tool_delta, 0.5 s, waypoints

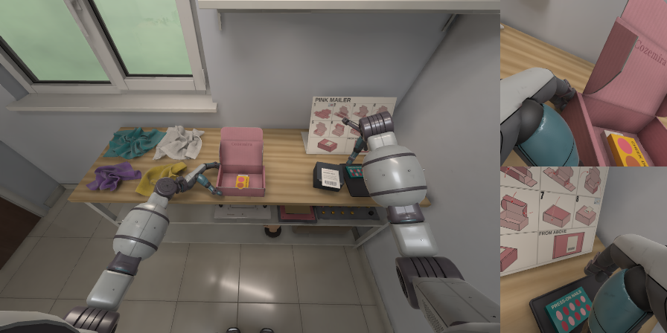R 489 603 573, -1 100 0, 82 1 58, 119, tips 21 -13 152, 30 129 154, 5 130 155. L -137 716 524, 89 46 0, 0 0 -100, 119, tips 21 20 147, 30 -136 150, 6 -131 154. Base. Head 1 50. Camera 1514, 0 77 64, 100 0 0

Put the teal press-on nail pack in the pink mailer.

R484558504499499553500t500500500i500500500m500500500 L500500500500500500499t498491502i500513504m499507501 B500500500
